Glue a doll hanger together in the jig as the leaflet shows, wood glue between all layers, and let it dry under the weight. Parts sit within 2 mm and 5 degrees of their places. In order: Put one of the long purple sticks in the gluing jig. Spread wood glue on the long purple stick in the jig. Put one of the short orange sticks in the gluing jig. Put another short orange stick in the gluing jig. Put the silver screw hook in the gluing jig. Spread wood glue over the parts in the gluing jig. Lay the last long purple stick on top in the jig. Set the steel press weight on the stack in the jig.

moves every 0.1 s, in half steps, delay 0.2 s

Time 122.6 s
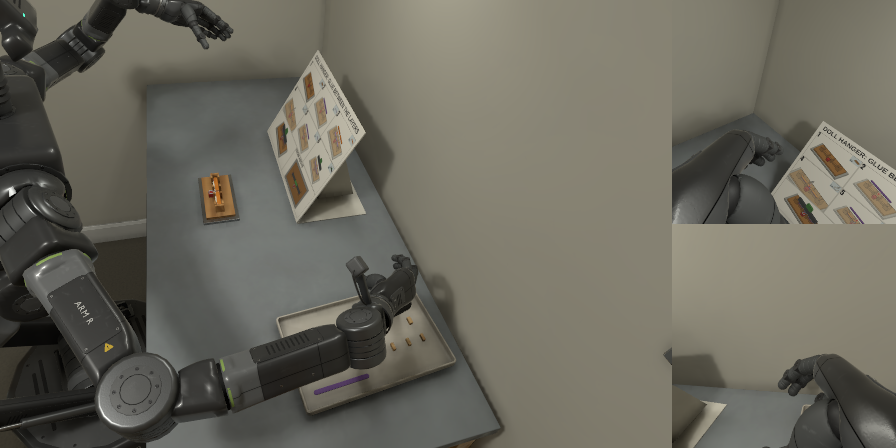C543 R545660391478552583595491530064t515507624i524586625m506587625r490540566l479539560e459641317 L441616536574561472470493405096t515512623i521394624m504394625r487393622l472396602e344639549

R531578474505514510500
R516560488
R506534496500504500500
R500510500500502500500
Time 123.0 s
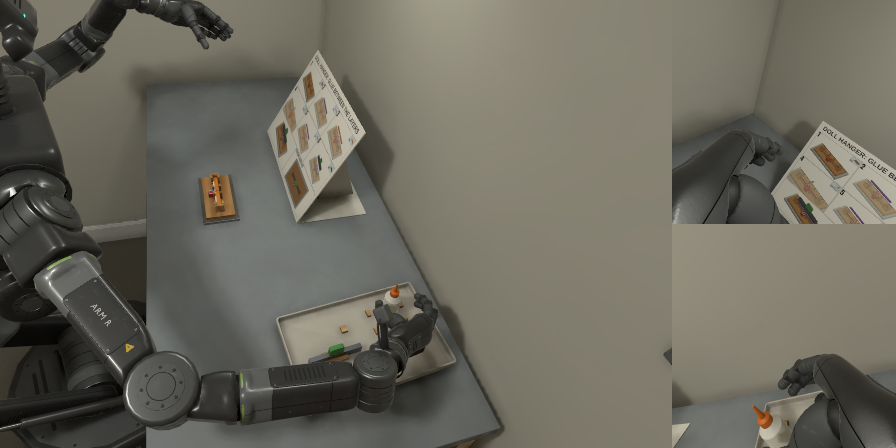C543 R556676383486544589599500516064t515507624i524586625m506587625r490540566l479539560e462650324 L441616536574561472470493405096t515512623i521394624m504394625r487393622l472396602e344639549

hold
hold
hold
hold
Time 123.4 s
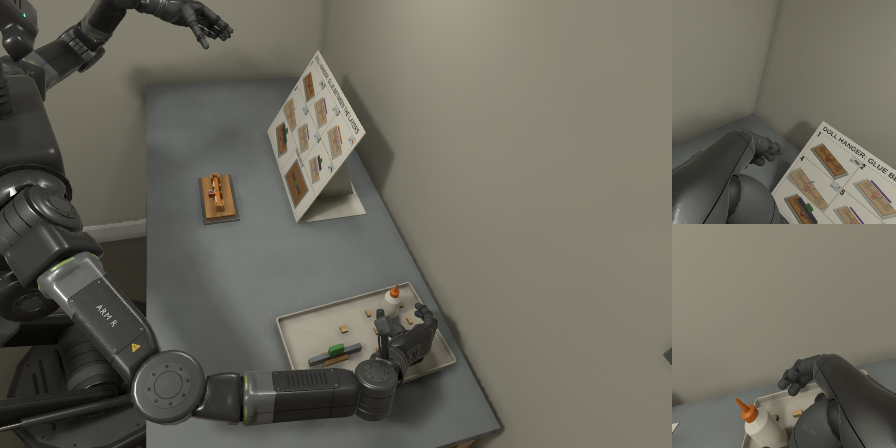C543 R557680382487544589599500514064t515507624i524586625m506587625r490540566l479539560e462652326 L441616536574561472470493405096t515512623i521394624m504394625r487393622l472396602e344639549

hold
R495494503
hold
hold
hold
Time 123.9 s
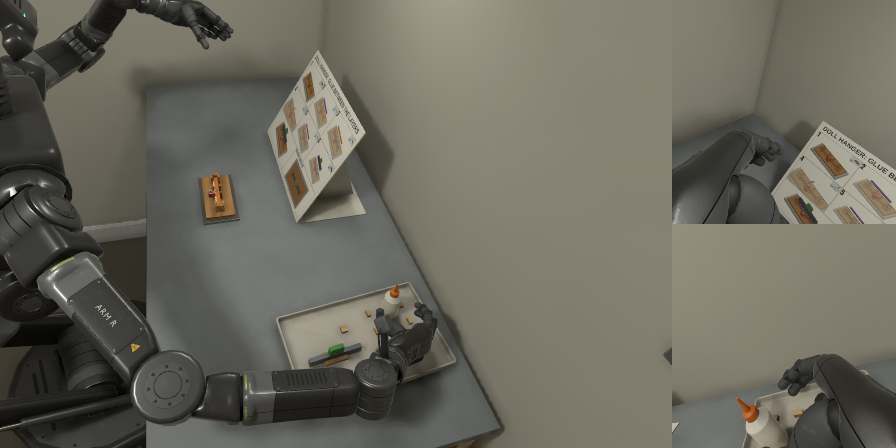C543 R556680382487544589599500515064t515507624i524586625m506587625r490540566l479539560e462652325 L441616536574561472470493405096t515512623i521394624m504394625r487393622l472396602e344639549

R496510513
R493522527
R490526537
R491518535
R492510531
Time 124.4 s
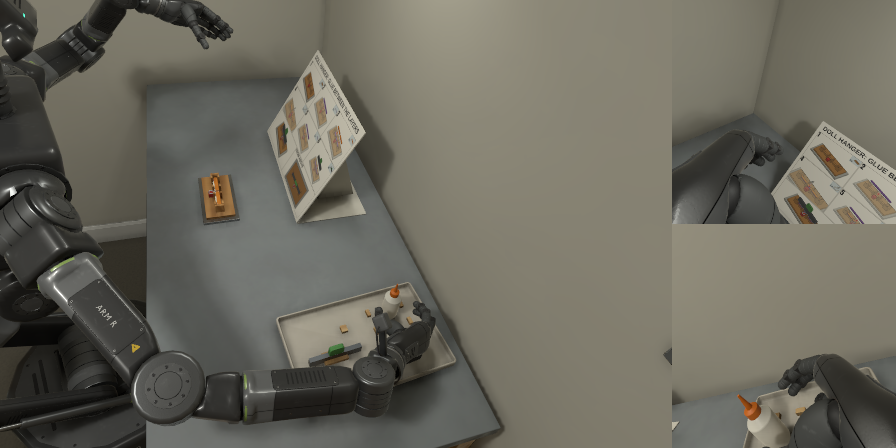C543 R556681384487544589599500514064t515507624i524586625m506587625r490540566l479539560e462653326 L441616536574561472470493405096t515512623i521394624m504394625r487393622l472396602e344639549

R493504527
R494500517
hold
hold
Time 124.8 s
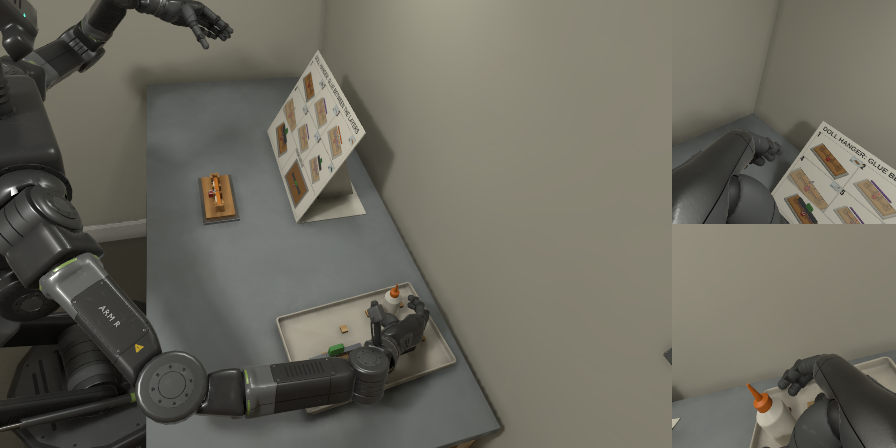C543 R555686391487544589599500515064t515507624i524586625m506587625r490540566l479539560e462655327 L441616536574561472470493405096t515512623i521394624m504394625r487393622l472396602e344639549

Rt500503500i500497500m500497500
Rt500509500i500491500m500492500
Rt500512500i500488500m500488500
Rt500511500i500488500m500488500
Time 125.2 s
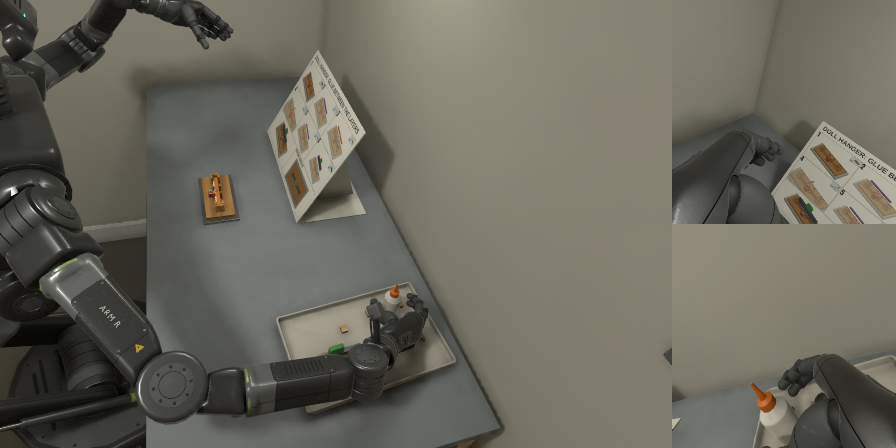C543 R555686392487544589599500514061t515509624i524584625m506585625r490540566l479539560e462655327 L441616536574561472470493405096t515512623i521394624m504394625r487393622l472396602e344639549

Rt500510500i500488500m500488500
Rt500509500i500495500m500490500
Rt500508500i500495500m500495500
Rt500501499i500498499m500500499
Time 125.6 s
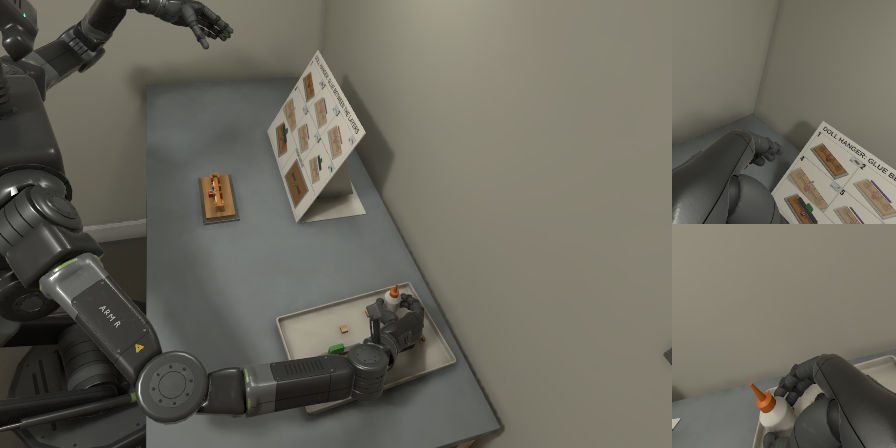C543 R555686392487544589599500515033t515522625i524569626m506570625r490540566l479539560e462655327 L441616536574561472470493405096t515512623i521394624m504394625r487393622l472396602e344639549

Rt500505498i499496499m500498498r500500498l500500499
Rt501509497i499494498m500495498r500500497l500500497
R497494501i499495499m500496499
R497488501m500496499r500500497l501500497
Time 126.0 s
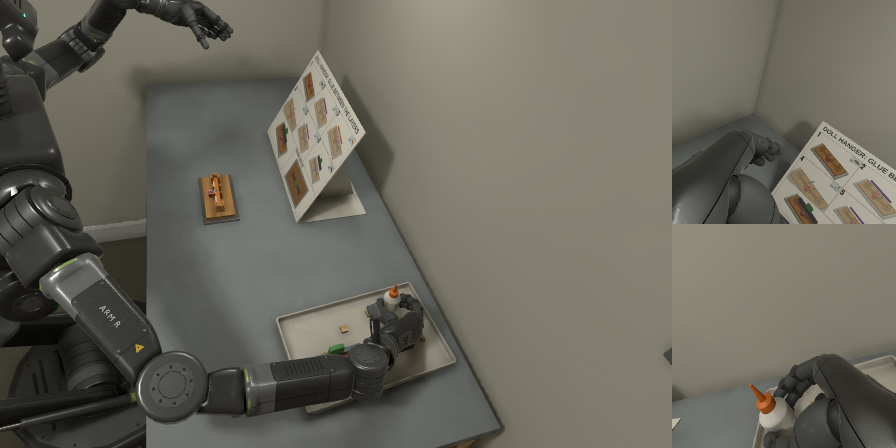C543 R555686392487544589599500515032t515522624i524569625m506569625r490540565l479540559e462655327 L441616536574561472470493405096t515512623i521394624m504394625r487393622l472396602e344639549

R498480499r500500497e502486494
R498468499l500500498e503480490
R498460499r500500497l500500498
R497470501
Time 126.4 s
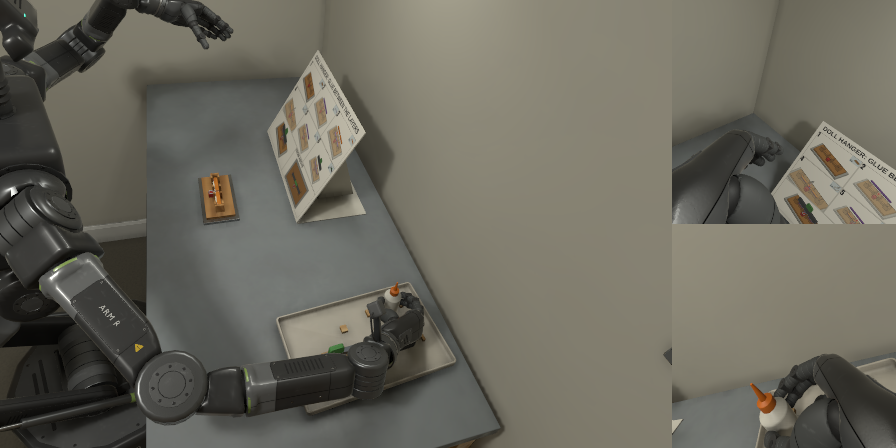C543 R555684392487544589599500515031t515523624i524569625m506569625r491540561l479540555e462654327 L441616536574561472470493405096t515512623i521394624m504394625r487393622l472396602e344639549

Rr499500497l500501498
hold
hold
R489478509496494494500r500501499l500501498
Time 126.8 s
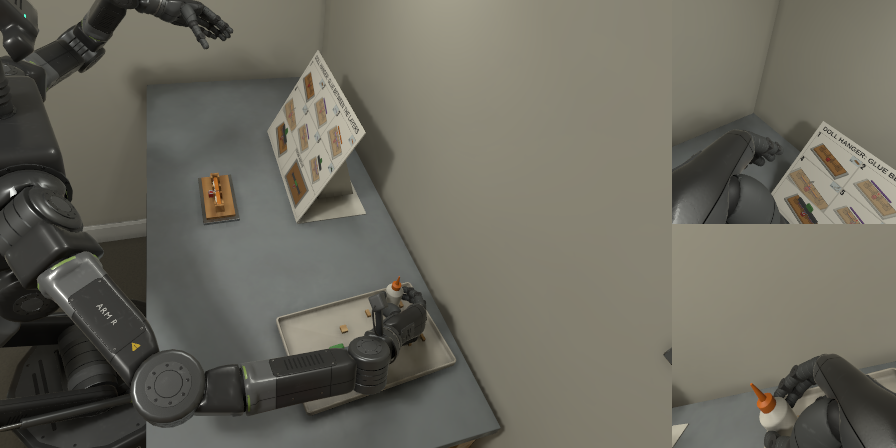C543 R555679392487544589599500514031t515523624i524569625m506569625r490540559l479540553e462652325 L441616536574561472470493405096t515512623i521394624m504394625r487393622l472396602e344639549

R475460517487488487500
R455448534476476476500
R438452547468468469500r500502499
R429460557466462464500
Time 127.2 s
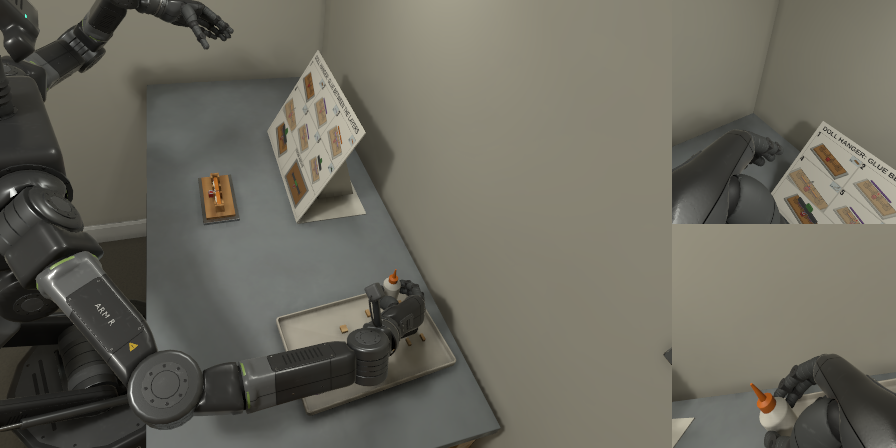C543 R552675394485550586598496520031t515523624i524569625m506569625r490541557l478541551e462650324 L441616536574561472470493405096t515512623i521394624m504394625r487393622l472396602e344639549

R427466556467460460500
R427474556469460459500
R428478554471460459500
R427480556474458458500e503484499
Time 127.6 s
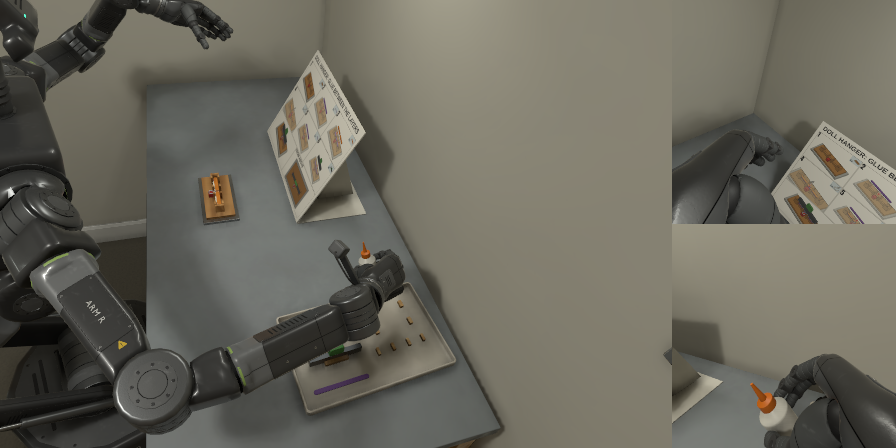C543 R539669404481572567586480547031t515523624i524568625m506569625r490542556l478541551e461643320 L441616536574561472470493405096t515512623i521394624m504394625r487393622l472396602e344639549

R428482554476458457500
R426484554479458455500
R426486554481460456500
R426488554483458455500
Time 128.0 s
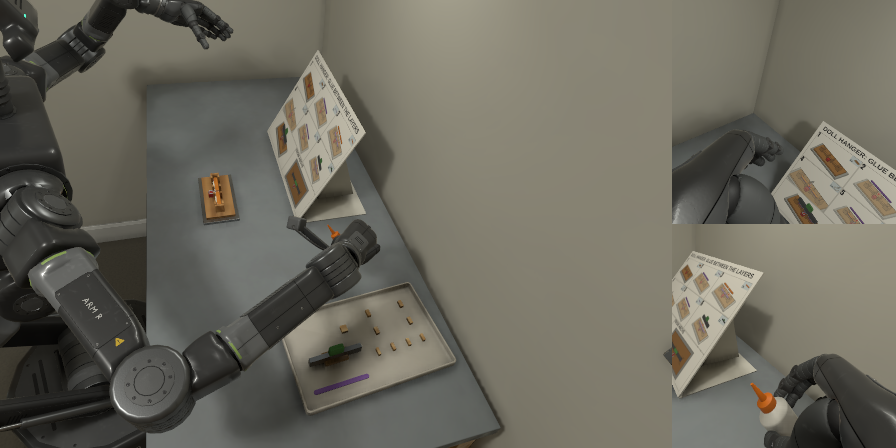C543 R525667415489587547561469573031t515523624i524568625m506569625r490542556l478541551e461640320 L441616536574561472470493405096t515512623i521394624m504394625r487393622l472396602e344639549

R426490552485458455500
R426492552488458454500
R425494549490458453500
R425496549493458451500
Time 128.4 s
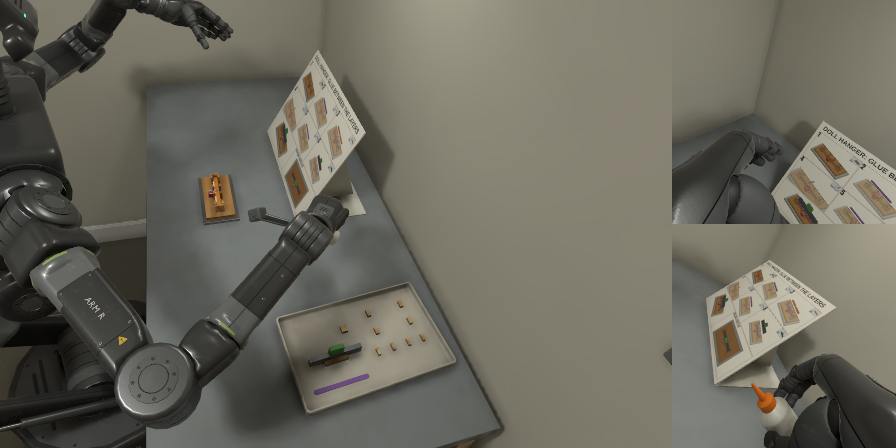C543 R511665425506593535527465590031t515523624i524568625m506569625r490542556l478541551e462641321 L441616536574561472470493405096t515512623i521394624m504394625r487393622l472396602e344639549

R425496549493458451500
R425496549495458452500
R428498546496458453500
R428500546501458452500
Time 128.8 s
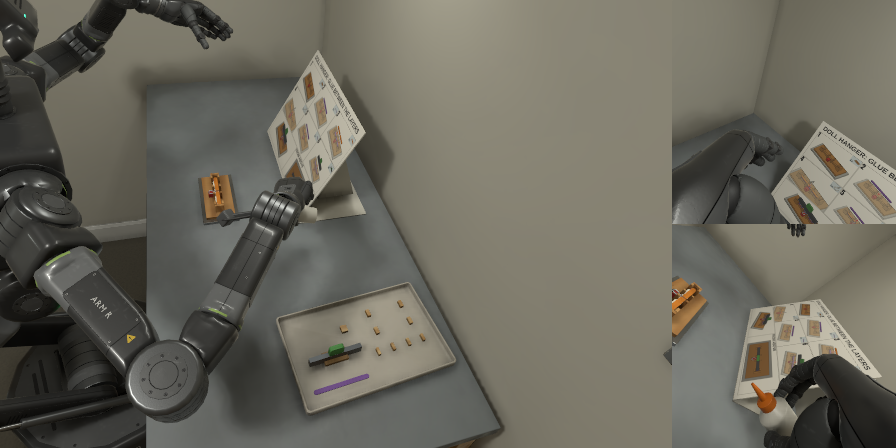C543 R498665435527590534488468594031t515523624i524569625m506569625r490542556l478541551e464643324 L441616536574561472470493405096t515512623i521394624m504394625r487393622l472396602e344639549

R426502546501458450500e512516523
R426504546503460451500e512518523
R429504544507460452500t500509499r500501499
R429508544510460451500
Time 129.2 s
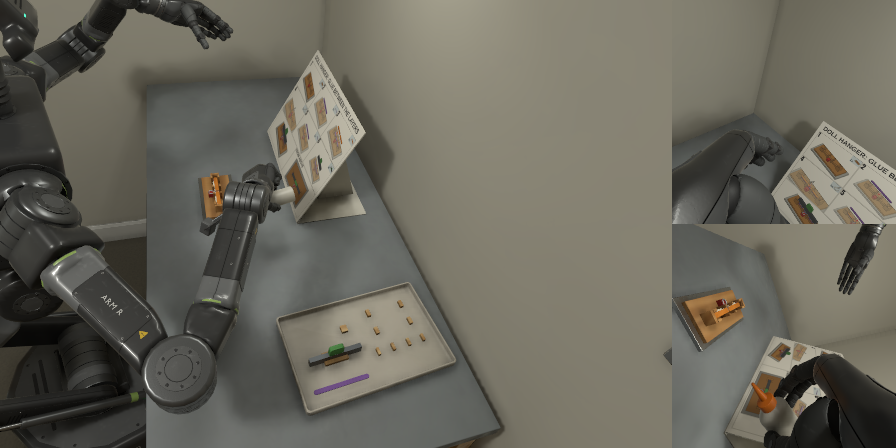C543 R484665445545578544453479586031t515523624i524569625m506569625r490542556l478541551e466647328 L441616536574561472470493405096t515512623i521394624m504394625r487393622l472396602e344639549

R429508544510460451500
R429510544512460451500
R431512545515460452500
R431516545518460451500
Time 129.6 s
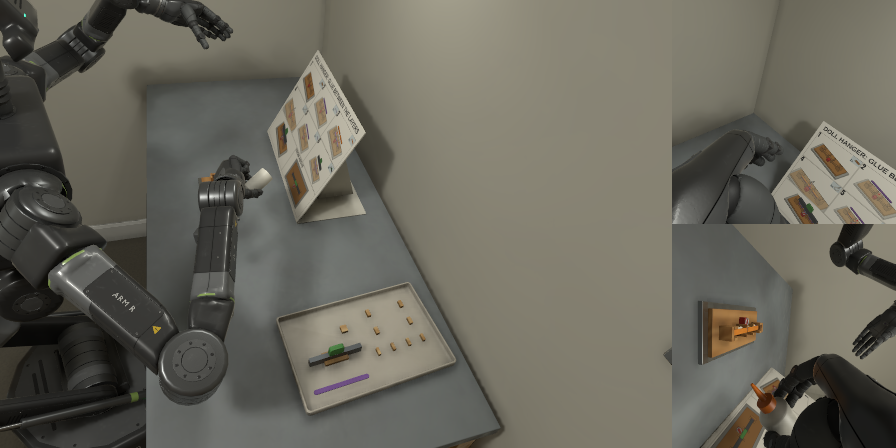C543 R471666455554558562427496568031t515523624i524569625m506569625r490543556l478541551e468652334 L441616536574561472470493405096t515512623i521394624m504394625r487393622l472396602e344639549

R431516543520462450500
R433520544522464450500
R436526542523466455500
R448532536518472464500
